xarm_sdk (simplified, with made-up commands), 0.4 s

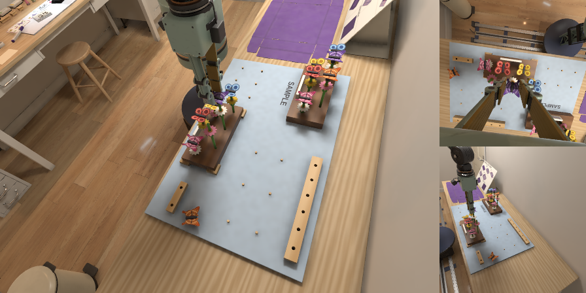R 683 183 1042, 1 0 -100, -94 33 -1, 38. Base. Camera 1179 317 1531, -53 -17 -83, -7 99 -15
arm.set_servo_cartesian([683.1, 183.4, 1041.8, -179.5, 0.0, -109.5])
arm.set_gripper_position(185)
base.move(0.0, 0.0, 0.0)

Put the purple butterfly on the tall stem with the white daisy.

arm.set_servo_cartesian([682.0, 183.8, 1039.6, -179.5, 0.0, -109.4])
arm.set_gripper_position(175)
base.move(0.0, 0.1, 0.0)
